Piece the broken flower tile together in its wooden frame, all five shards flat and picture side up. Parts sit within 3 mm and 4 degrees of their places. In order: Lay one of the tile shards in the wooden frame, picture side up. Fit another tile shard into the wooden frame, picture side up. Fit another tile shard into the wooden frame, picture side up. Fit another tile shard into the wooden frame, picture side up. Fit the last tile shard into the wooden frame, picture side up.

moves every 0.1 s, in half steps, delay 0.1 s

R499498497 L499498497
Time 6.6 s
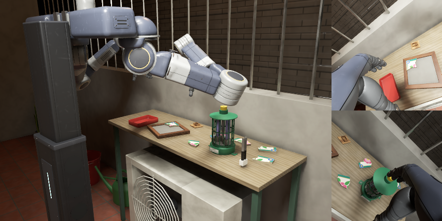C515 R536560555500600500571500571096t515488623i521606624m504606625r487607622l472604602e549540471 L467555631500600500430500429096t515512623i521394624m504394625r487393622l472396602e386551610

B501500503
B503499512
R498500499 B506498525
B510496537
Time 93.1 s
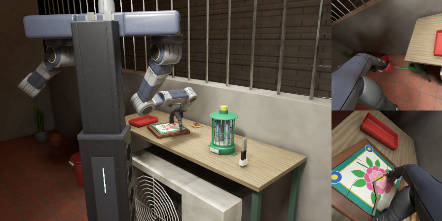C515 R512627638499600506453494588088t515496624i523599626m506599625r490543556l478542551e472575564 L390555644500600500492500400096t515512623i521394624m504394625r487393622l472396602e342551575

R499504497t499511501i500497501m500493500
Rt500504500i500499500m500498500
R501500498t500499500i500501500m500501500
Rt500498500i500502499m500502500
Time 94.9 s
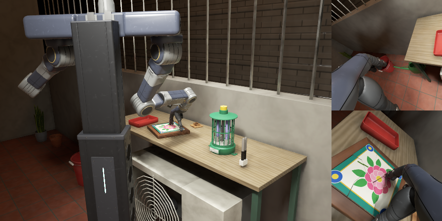C515 R512628638499600506453495588096t515491624i523603625m506604625r490541565l479539559e472575563 L390555644500600500492500400096t515512623i521394624m504394625r487393622l472396602e342551575

R500456496e491490511
R499434493t500497499i500503499m500503500e487486516
R500414484e487484516
R499406470497502501500e487486511
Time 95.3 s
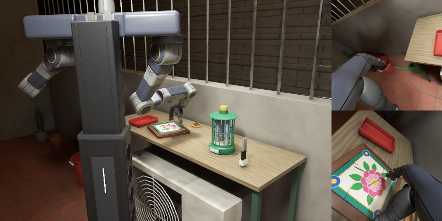C515 R512619638500600506453495588096t515490624i523603625m506604625r490541566l479539560e470573564 L390555644500600500492500400096t515512623i521394624m504394625r487393622l472396602e342551575

R494420444e485494494
R493442421496500500500e484506475
R492470407493498501500e487516457
R491492404493498501500e488518448
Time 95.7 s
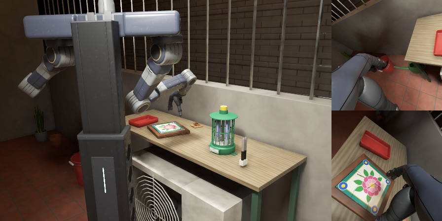C515 R510601624500600504453497588096t515488623i523605624m506607625r490541566l479539560e465573559 L390555644500600500492500400096t515512623i521394624m504394625r487393622l472396602e342551576

R494500419
R498500442496500500500
R499502470
hold
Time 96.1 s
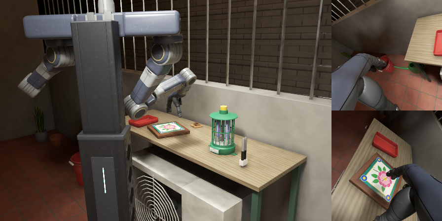C515 R509600609500600501453499588096t515488623i523605624m506607625r490541566l479539560e463576551 L390555644500600500492500400096t515512623i521394624m504394625r487393622l472396602e342551576

hold
R504500497
hold
hold
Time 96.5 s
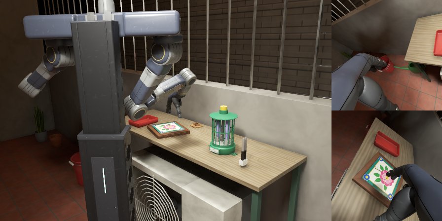C515 R509601608500600500453500588096t515488623i523605624m506607625r490541566l479539560e463576551 L390555644500600500492500400096t515512623i521394624m504394625r487393622l472396602e342551576

hold
hold
hold
hold
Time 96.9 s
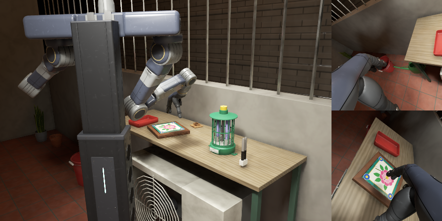C515 R509600608500600500453500588096t515488623i523605624m506607625r490541566l479539560e464576551 L390555644500600500492500400096t515512623i521394624m504394625r487393622l472396602e342551576

hold
hold
hold
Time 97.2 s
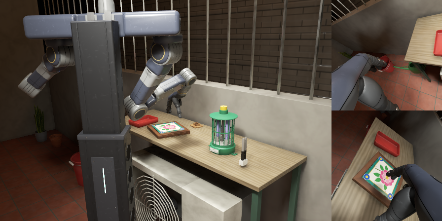C515 R509601608500600500453500588096t515488623i523605624m506607625r490541566l479539560e464576551 L390555644500600500492500400096t515512623i521394624m504394625r487393622l472396602e342551576

hold
hold
hold
hold
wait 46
done
